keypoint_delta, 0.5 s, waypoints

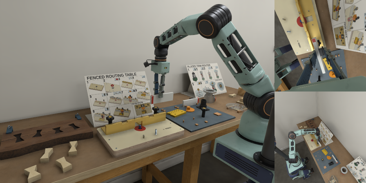R 128 298 1009, 0 100 1, -50 -1 86, 31. Base. Camera 474, 1 28 96, 100 -2 0

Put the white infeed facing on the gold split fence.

R461522418484500524515501471 B500500500
